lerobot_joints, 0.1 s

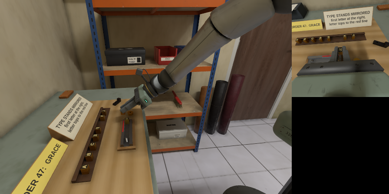R joints -8 56 -44 102 -48 -50 -122, 703 -208 89, 83 1 -56, 1 -100 0, 13. Torso joints 531. Camera 653 271 376, -8 -89 -44, -99 10 -2
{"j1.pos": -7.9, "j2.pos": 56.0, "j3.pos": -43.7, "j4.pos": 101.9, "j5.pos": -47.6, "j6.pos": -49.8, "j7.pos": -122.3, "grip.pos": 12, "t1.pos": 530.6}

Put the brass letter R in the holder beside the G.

{"j1.pos": -14.4, "j2.pos": 53.5, "j3.pos": -45.1, "j4.pos": 112.2, "j5.pos": -41.0, "j6.pos": -51.8, "j7.pos": -128.3, "grip.pos": 8, "t1.pos": 531.0}
